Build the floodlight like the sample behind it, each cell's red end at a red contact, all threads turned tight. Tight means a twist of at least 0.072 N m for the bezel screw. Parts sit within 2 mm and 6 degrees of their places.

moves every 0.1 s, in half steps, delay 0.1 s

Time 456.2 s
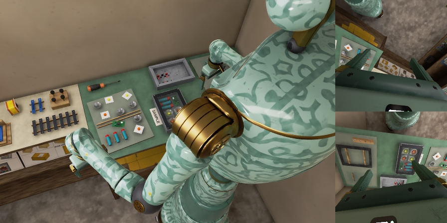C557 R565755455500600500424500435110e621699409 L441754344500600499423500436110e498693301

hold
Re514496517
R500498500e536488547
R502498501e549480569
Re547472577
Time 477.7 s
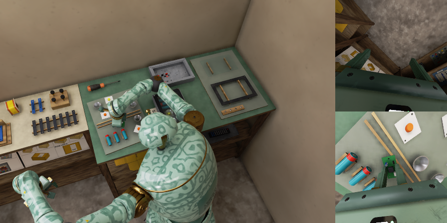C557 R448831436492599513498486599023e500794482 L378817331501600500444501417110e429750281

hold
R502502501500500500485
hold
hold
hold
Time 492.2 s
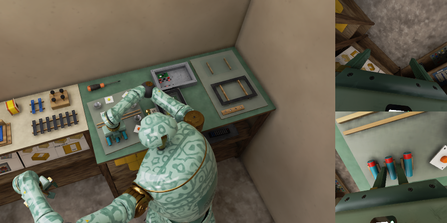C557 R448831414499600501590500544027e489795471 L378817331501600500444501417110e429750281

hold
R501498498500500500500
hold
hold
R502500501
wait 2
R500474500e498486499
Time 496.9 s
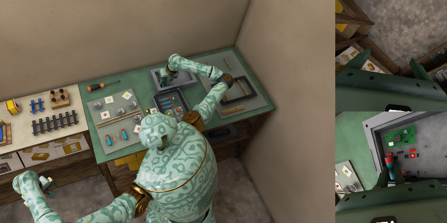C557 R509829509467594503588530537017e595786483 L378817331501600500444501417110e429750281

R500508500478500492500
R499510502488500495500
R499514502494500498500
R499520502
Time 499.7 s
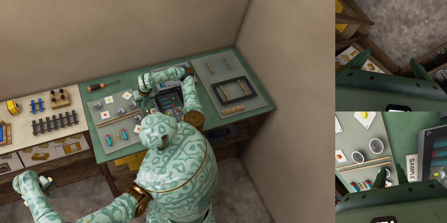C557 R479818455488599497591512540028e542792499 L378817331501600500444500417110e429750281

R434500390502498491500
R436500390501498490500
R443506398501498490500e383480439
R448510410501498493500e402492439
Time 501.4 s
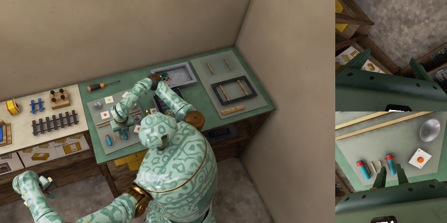C557 R458827419499600501590500543028e497788479 L378818331501600500444501417110e429750281

R501520498
R501508498
hold
hold
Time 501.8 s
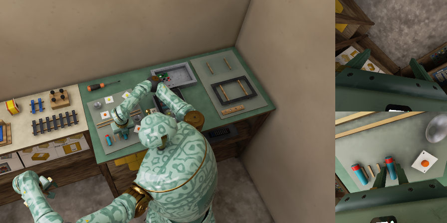C557 R458831419500600501590500543028e497792479 L378818331501600500444501417110e429750281

R500500500500500500481
hold
hold
R503498500
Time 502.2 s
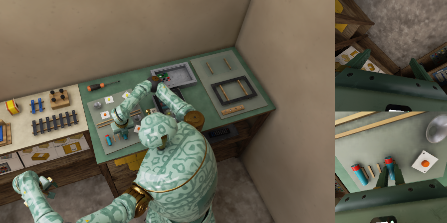C557 R458832419500600501590500543017e497792479 L378817331501600500444501417110e429750281

hold
hold
hold
R500472500
R502446504500506500500
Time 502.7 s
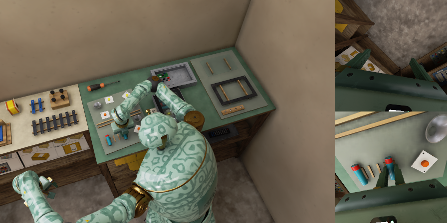C557 R458831419500600501590500543017e497792479 L378818331501600500444501417110e429750281

R509430526500526503500
R518432555499548504500e555442531
R529448586495572506500e586460550
R536466605493592508500e609472557
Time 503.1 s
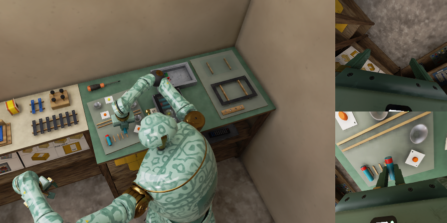C557 R460819425498600501596502527017e503780482 L378818331501600500444501417110e429750281

R540484613492600506500e622484555
R542492610492600506500e622494545
R546498609489600506500
R550500607488602505500
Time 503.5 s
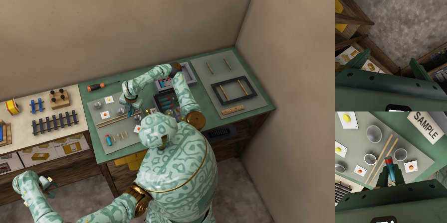C557 R467815448492600498591507459017e527777494 L378818331501600500444501417110e429750281

R556498604486600504500
R559498601483600504500
R564498597482600503500
R569500594482598503500
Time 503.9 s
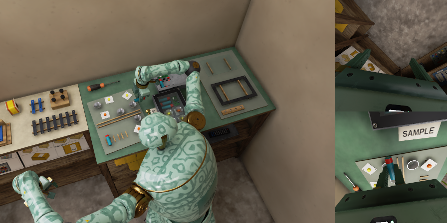C557 R478815470485599495539502408017e552779498 L378817331501600500444501417110e429750281

R573498590480598501500
R577498588477598502500
R583500585475598502500
R585504582475596502500
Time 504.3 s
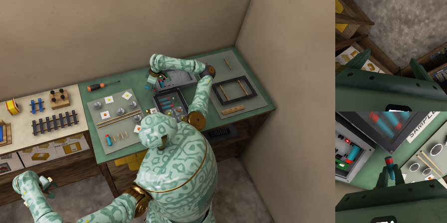C557 R493815490479598493469487406017e573785495 L378817331501600500444501417110e429750281

R582514576474590499500
R574524567477580499500
R558528550483562498500
R539524534487542500500
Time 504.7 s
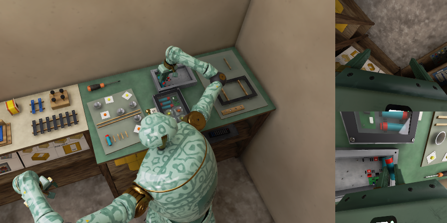C557 R509818506473596491419472448017e588791488 L378817331501600500444501417110e429750281

R520514517493522499500
hold
R501500498
hold
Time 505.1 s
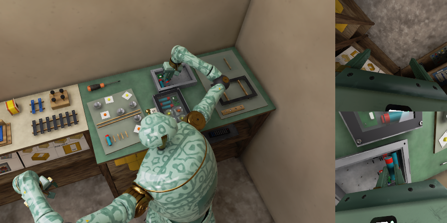C557 R515821511472595491410470468017e592793486 L378817331501600500444501417110e429750281

R503500500
R503510500491498498500
R504520501483498496500
R503526500480500493500
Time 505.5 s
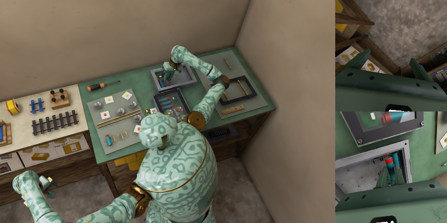C557 R515823511473595487410470468017e592793486 L378817331501600500444501417110e429750281

R501524498482500493500
R500518500490500497500
R500510503
R500504503500500500500
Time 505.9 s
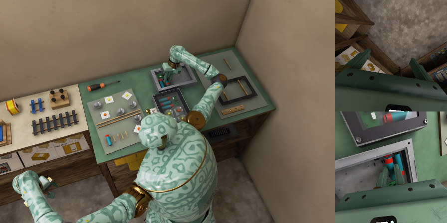C557 R515828511476594477409470471017e589793488 L378817331501600500444501417110e429750281

R499502504503500500500
R499502502513500503500
R498504499523500510500
R500508497522500508500
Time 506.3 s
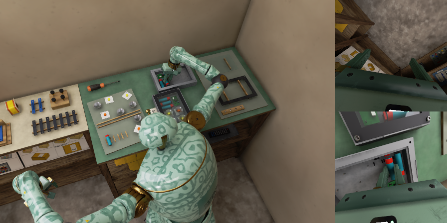C557 R515828512475595482410471469017e590793487 L378817331501600500444501417110e429750281

R500510497515500505500
R500514497
R501518498
R501520498
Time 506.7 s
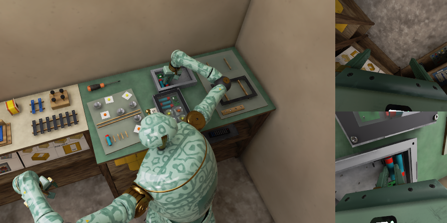C557 R515830511471595491411470466017e594794485 L378817331501600500444501417110e429750281

R503518500
R501518498
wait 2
R503510500
R503502500498500499510
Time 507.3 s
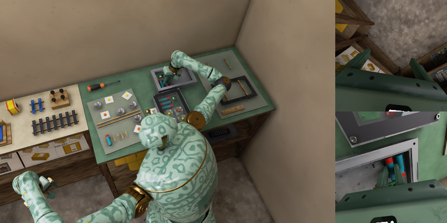C557 R515831511471595491411470466017e594794485 L378818331501600500444501417110e429750281

R503500500498500499504
R503500500
R503490500
R507476501
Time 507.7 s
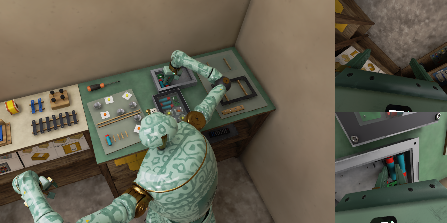C557 R515831511472595491411470466021e594794485 L378817331501600500444501417110e429750281

R504458498502498501500
R498448490503492500507
R476452469508474499500
R455464442516450500500
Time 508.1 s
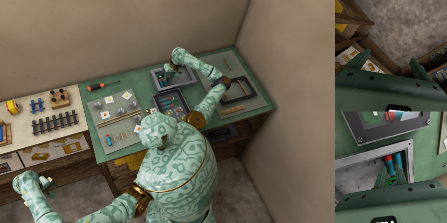C557 R515823511472595491411470464028e593793485 L378817331501600500444501417110e429750281

R434478417521428500500
R423488399525412498500
R415496393527404499500e426466534 Le501500498
R415498390525402498500
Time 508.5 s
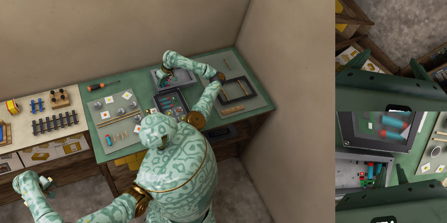C557 R503818495476597493439479424028e584790491 L378817331501600500444501417110e429750281

R417498391523402498500
R415500390521402497500
R414500392520402499500
R414500392518402497500
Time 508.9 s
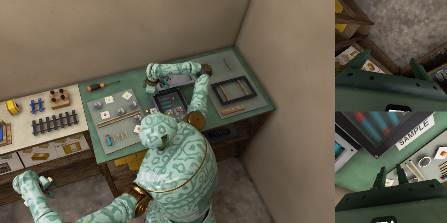C557 R486818472483598495504496400028e562781497 L378817331501600500444500417110e429750281

R414500392515402497500
R414500392514400496500
R415500390512400495500
R414500389512400495500
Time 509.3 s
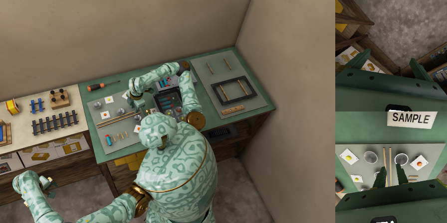C557 R468818449489599497569506428028e531776495 L378817331501600500444500417110e429750281

R414500392510400495500
R414500392508400494500
R419504398507408495500
R426510408504416495500
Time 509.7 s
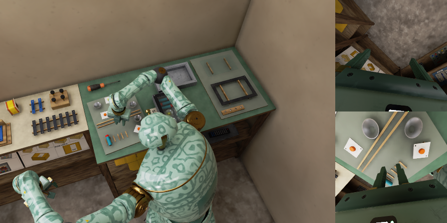C557 R451818426496600500600504492028e501777480 L378817331501600500444500417110e429750281

R445512429503434497500
R462512452501454498500e452530445
R478508476500478500500
hold
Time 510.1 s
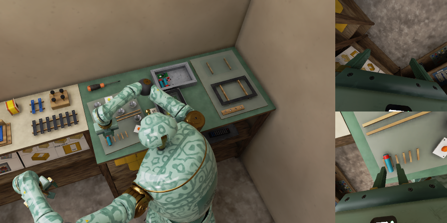C557 R439820410500600502592500540028e485782464 L378818331501600500444501417110e429750281

hold
hold
R501498498500500500500
hold
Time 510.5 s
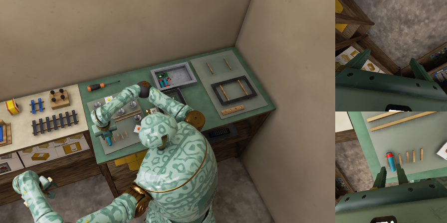C557 R438821409500600501590500543028e484783463 L378818331501600500444501417110e429750281

R502508501
R500522503
R500536503
R502542501
R502538501
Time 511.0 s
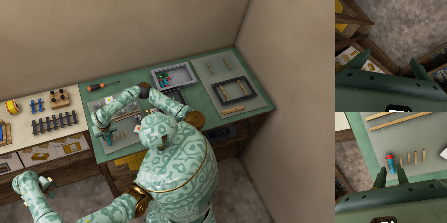C557 R438825410500600501590500543028e484787463 L378818331501600500444501417110e429750281

R502526501
R503512500
R501504498
hold
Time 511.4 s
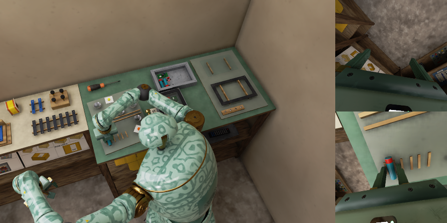C557 R438831410500600501590500543028e484791464 L378818331501600500444501417110e429750281

hold
R500498500500500500481
hold
hold
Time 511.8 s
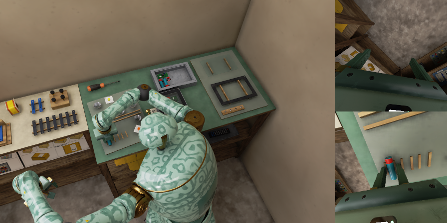C557 R438831410500600501590500543017e484791464 L378818331501600500444501417110e429750281

R503498500
hold
hold
hold
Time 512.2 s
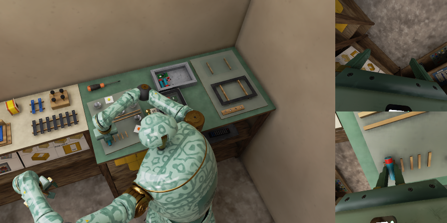C557 R438831410500600501590500543017e484791464 L378817331501600500444501417110e429750281

R502472501
R502444507
R509430532500500503500
R519434561499500504500e537466543
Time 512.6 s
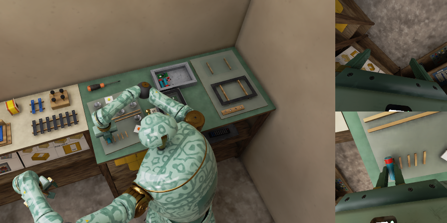C557 R438824411500600501590500543017e484787464 L378817331501600500444501417110e429750281

R528450596498502506500e559486567
R534468619496502507500e575500578
R542484629496502507500e588516581
R547494630498502506500e592526574
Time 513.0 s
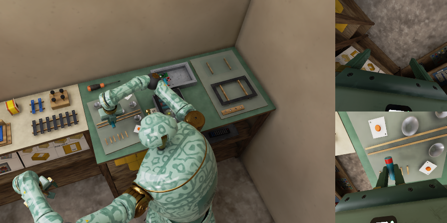C557 R444815432494600499591506542017e496783477 L378817331501600500444501417110e429750281

R552500629498502506500e597530565
R558500626496502507500e604530558
R567500621496502507500e613520550
R574500619498502506500e618514541
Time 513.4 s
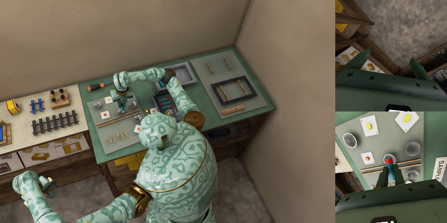C557 R454815459489599496591512540017e516789492 L378818331501600500444501417110e429750281

R583498611498504509500
R590500604498504509500
R598500598496502507500
R605498590496502507500
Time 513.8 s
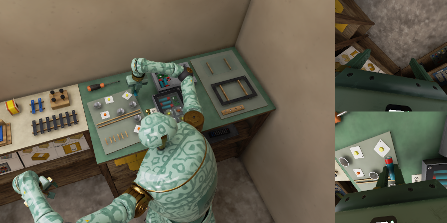C557 R471815482483598494591518538017e541793499 L378817331501600500444501417110e429750281

R611498582496502507500
R616500576498502506500
R619500571498502506500
R620502563496502507500
